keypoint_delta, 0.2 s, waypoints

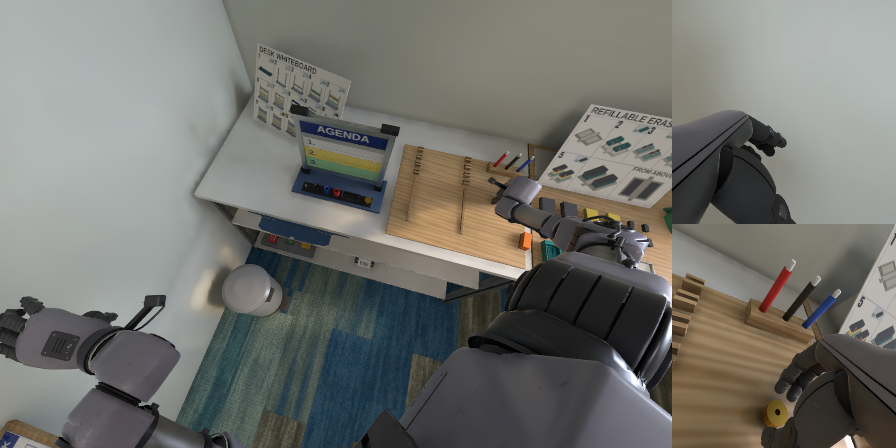R 622 838 478, 0 100 0, 71 0 70, 36, tips 15 22 125, 23 72 126, 5 73 125, -11 40 66, -27 38 59. L -475 471 34, -66 71 26, 71 69 -9, 96, tips 15 12 123, 26 -105 124, 5 -106 125, -16 -106 122, -40 -102 103. Base. Camera 869, 0 92 40, 100 0 0

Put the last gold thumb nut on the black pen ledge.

R499504500499500497505500503t500500500i500500500r500500500l500500500 L501500500 B500500500
